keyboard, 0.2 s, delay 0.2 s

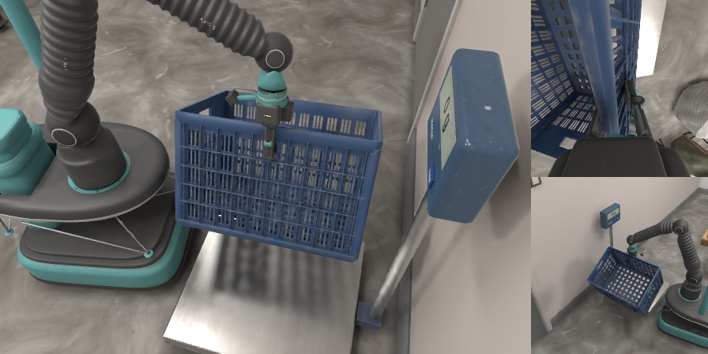R -11 642 629, -6 97 -22, -27 -23 -94, 18. Camera 1164, -3 76 65, 100 3 0

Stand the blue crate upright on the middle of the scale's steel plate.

> a7 f13 s47 q1 x17
